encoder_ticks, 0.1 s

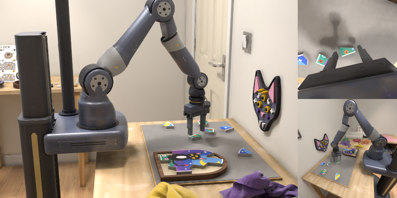R joints -13 50 95 0 35 72, 479 97 55, 0 -1 -100, -86 -52 0, 63. Torso joints 537. Base. Camera 89 -1400 611, 12 96 -26, 99 -13 -1
1899,2615,3126,2043,2451,2871,63,537,0,0,2048

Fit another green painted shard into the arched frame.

1895,2625,3120,2046,2446,2872,63,537,0,0,2048
